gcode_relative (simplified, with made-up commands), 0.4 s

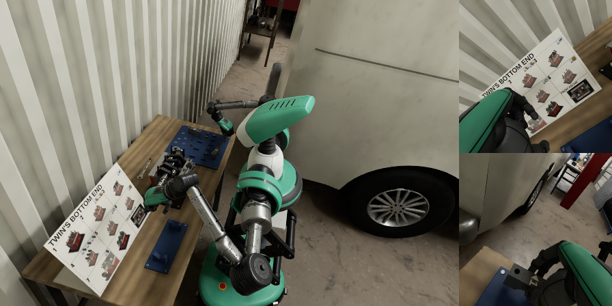R 306 -515 68, 0 -19 -98, -100 -2 0, 16, tips 15 32 124, 24 63 125, 5 63 125, -10 40 60, -21 40 54. L 381 339 282, 0 1 -100, -100 1 1, 22, tips 15 -21 124, 15 -73 125, 6 -43 74, -10 -40 66, -21 -39 60. Base. Camera 96 935 1112, 9 -77 -63, -96 -23 14

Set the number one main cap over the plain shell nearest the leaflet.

T1 G91 G1 X8.5 Y21.4 Z21.7 A0.0 B0.0 C-4.1 S1.1
T1 M100 (ring) 0.1 1.3 -2.9
T1 M100 (little) -0.3 0.8 -1.1
